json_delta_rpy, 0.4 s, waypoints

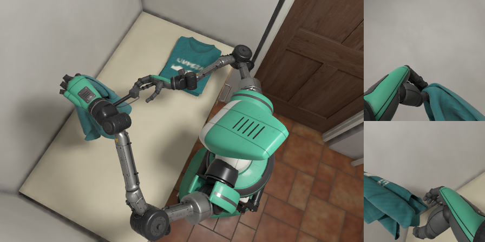R 508 -52 1155, 37 92 -13, 93 -37 -2, 70, tips 15 4 124, 21 90 125, 4 89 125, -12 90 122, -27 89 109. L 608 123 1452, 74 -19 -65, -62 18 -76, 1, tips 16 -36 125, 22 -52 126, 4 -52 126, -13 -48 122, -28 -49 109. Base. Camera 143 349 2187, 14 -33 -93, -90 -43 2

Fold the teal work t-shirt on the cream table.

{"right": {"position": {"x": -0.4, "y": 25.7, "z": 15.6}, "rotation": {"roll": 0.0, "pitch": 0.0, "yaw": -1.9}, "thumb": {"thumb_x": 0.2, "thumb_y": 0.7, "thumb_z": 0.0}, "index": {"index_x": 0.0, "index_y": -0.4, "index_z": 0.0}, "middle": {"middle_x": 0.0, "middle_y": -0.4, "middle_z": 0.0}, "ring": {"ring_x": 0.0, "ring_y": -0.4, "ring_z": 0.0}, "little": {"little_x": -0.5, "little_y": 2.1, "little_z": -0.5}}, "left": {"position": {"x": 0.3, "y": -0.3, "z": 15.5}, "rotation": {"roll": -0.4, "pitch": 0.2, "yaw": 0.0}, "grip": 0.00, "thumb": {"thumb_x": 4.0, "thumb_y": -41.4, "thumb_z": -21.5}, "index": {"index_x": -3.2, "index_y": 25.5, "index_z": -12.4}, "middle": {"middle_x": 0.8, "middle_y": 11.7, "middle_z": -6.3}, "ring": {"ring_x": 0.0, "ring_y": -0.6, "ring_z": -0.1}, "little": {"little_x": 0.1, "little_y": -0.8, "little_z": 0.0}}}
